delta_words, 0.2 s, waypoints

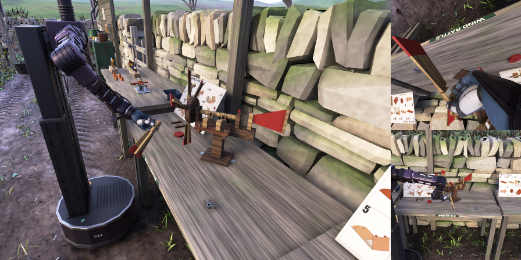R -163 405 841, 83 -10 -54, 35 86 37, 12, tips 14 26 104, 19 51 105, 4 50 105, -9 36 47, -18 35 43. Base. Camera 617, 1 44 90, 100 -3 0

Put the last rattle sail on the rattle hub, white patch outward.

R right 1 down 1 tipaway 0 close 12t501524490i499487495m500489494r500500500l500500500 B498508500
